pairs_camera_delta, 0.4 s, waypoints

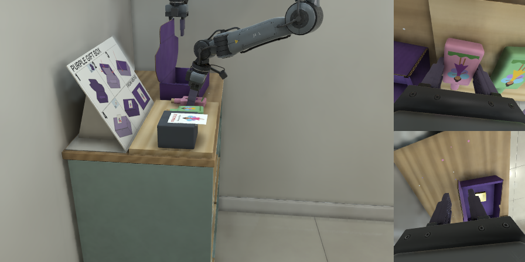R -88 -444 1714, -1 91 42, 98 9 -18, 36. L -18 -115 1453, -24 86 45, -18 41 -89, 58. Base. Camera 542, 1 -91 -42

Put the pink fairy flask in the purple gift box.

R: position x=+0 y=+0 z=+0 rotation rx=+0.1 ry=+0.1 rz=+0.2 grip=-1 | L: position x=+0 y=-20 z=-9 grip=-10 | base forward=+0 left=+0 turn_left=+0.0
